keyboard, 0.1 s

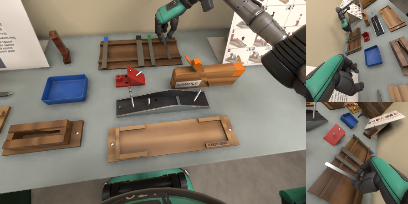R 56 353 485, 0 100 5, -99 0 -13, 0, tips 15 37 125, 16 57 126, 7 44 69, -10 41 61, -22 40 55. L -452 226 247, 0 100 1, -88 1 -47, 16, tips 15 -25 125, 15 -68 125, 7 -43 74, -10 -41 66, -21 -39 60. Base. Camera 1196, 3 88 48, 100 -3 0

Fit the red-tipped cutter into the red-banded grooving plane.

R> d8 r22 s3 i2 q1 j1 L> x1
